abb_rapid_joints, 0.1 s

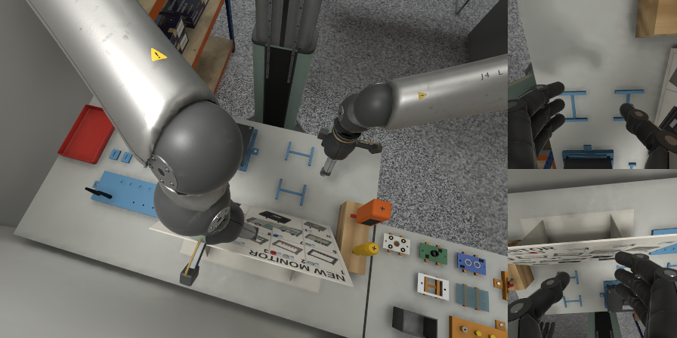R joints 102 -4 -115 62 -72 22 -113, 608 23 303, 0 0 -100, 0 -100 0, 56, tips 0 -38 145, 23 36 146, 0 36 146, -23 36 147. L joints 85 47 -125 127 -60 -25 -22, 331 224 129, -1 1 -100, 99 -11 -1, 69, tips 0 44 145, 23 -43 147, 0 -43 147, -23 -43 147. Torso joints 924. Base. Camera 649 104 789, -33 -11 -94, -26 96 -2
T_ROB_R: MoveAbsJ [102.2,-3.6,-115.4,62.4,-71.7,22.3,-112.9], vmax, fine, tool0;
T_ROB_R: g_MoveTo 55.5;
T_ROB_R: Set_thumb [0.0,-37.5,144.8];
T_ROB_R: Set_index [23.0,36.1,146.5];
T_ROB_R: Set_middle [0.0,35.7,146.4];
T_ROB_R: Set_ring [-23.0,36.2,146.8];
T_ROB_L: MoveAbsJ [84.7,47.2,-124.8,126.8,-59.6,-25.0,-22.3], vmax, fine, tool0;
T_ROB_L: g_MoveTo 68.8;
T_ROB_L: Set_thumb [0.0,44.0,145.1];
T_ROB_L: Set_index [23.0,-42.5,146.9];
T_ROB_L: Set_middle [0.0,-42.5,146.9];
T_ROB_L: Set_ring [-23.0,-42.5,146.9];
Set_torso [924.2];
Set_base [0.0,0.0,0.0];

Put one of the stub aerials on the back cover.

T_ROB_R: MoveAbsJ [102.2,-3.8,-115.4,62.4,-71.7,22.3,-112.8], vmax, fine, tool0;
T_ROB_R: g_MoveTo 55.8;
T_ROB_R: Set_thumb [0.0,-37.3,144.8];
T_ROB_R: Set_index [23.0,35.9,146.5];
T_ROB_R: Set_middle [0.0,36.4,146.4];
T_ROB_R: Set_ring [-23.0,36.7,146.8];
T_ROB_L: MoveAbsJ [84.7,47.5,-124.9,126.8,-59.5,-25.1,-22.6], vmax, fine, tool0;
T_ROB_L: g_MoveTo 69.2;
T_ROB_L: Set_thumb [0.0,44.5,145.1];
Set_base [15.1,-35.9,0.0];
